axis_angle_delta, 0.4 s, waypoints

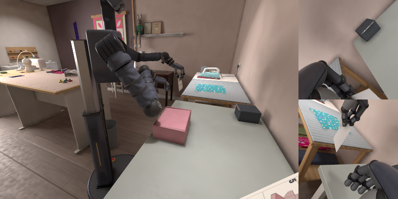R 373 73 1001, 20 17 -97, 95 21 23, 50, tips 15 15 124, 21 79 125, 4 79 126, -12 79 121, -28 82 109. L 560 201 1058, 22 -4 -97, -80 57 -20, 0, tips 15 -41 123, 21 -51 125, 4 -52 124, -13 -47 121, -28 -50 110. Base. Camera 151 -884 1316, 12 92 -37, 99 -14 -1

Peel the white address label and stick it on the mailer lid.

right position: -0.1 0.0 0.0; rotation: -0.05 -0.99 -0.09 0.2; gripper: 4.9; thumb: 0.0 0.0 0.0; index: 0.0 0.0 0.0; middle: 0.0 0.0 0.0; ring: 0.0 0.1 0.0; little: 0.0 0.0 0.0
left position: -0.1 0.0 0.0; rotation: -0.04 -0.78 0.63 0.8; thumb: 0.0 -1.0 -0.4; index: -0.1 0.7 -0.3; middle: 0.0 0.4 -0.2; little: 0.0 0.0 0.0
base: 0.0 0.0 14.6
